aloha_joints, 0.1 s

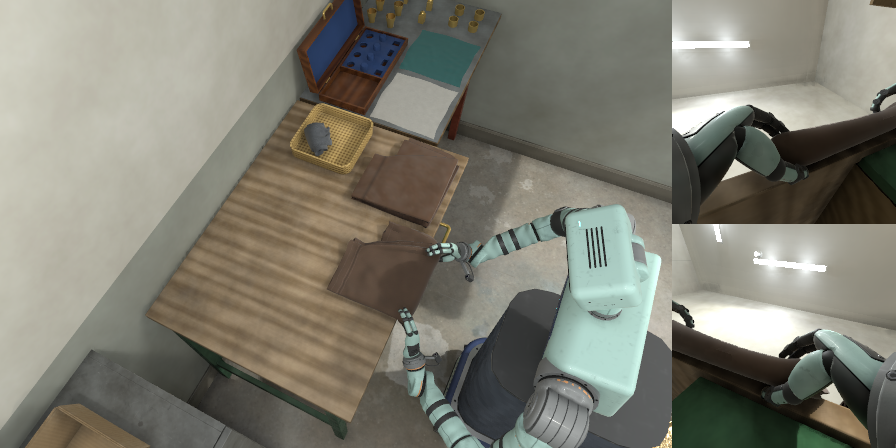R joints 15 37 -43 86 9 73 -17, 453 -138 803, 76 65 0, 0 0 100, 44, tips 13 11 104, 18 69 105, 4 67 105. L joints 13 25 -36 85 -4 64 -7, 451 69 805, 71 -70 -1, -1 0 -100, 48, tips 13 -8 105, 18 -68 105, 4 -68 105. Torso joints 191. Base. Camera 349 544 2148, 27 -43 -86, -89 -45 -5
[0.232, 0.436, -0.634, 1.491, -0.072, 1.111, -0.120, 0.59, 0.013, -0.008, 0.105, 0.018, -0.068, 0.105, 0.004, -0.068, 0.105, 0.258, 0.652, -0.742, 1.506, 0.155, 1.267, -0.298, 0.55, 0.013, 0.011, 0.104, 0.018, 0.069, 0.105, 0.004, 0.067, 0.105, 0.191, 0.000, 0.000, 0.000]

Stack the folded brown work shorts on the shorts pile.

[0.225, 0.438, -0.634, 1.503, -0.072, 1.106, -0.121, 0.49, 0.013, -0.011, 0.105, 0.018, -0.063, 0.105, 0.004, -0.063, 0.105, 0.251, 0.656, -0.741, 1.516, 0.155, 1.265, -0.300, 0.44, 0.013, 0.014, 0.104, 0.018, 0.064, 0.105, 0.004, 0.062, 0.105, 0.191, 0.000, 0.000, 0.000]
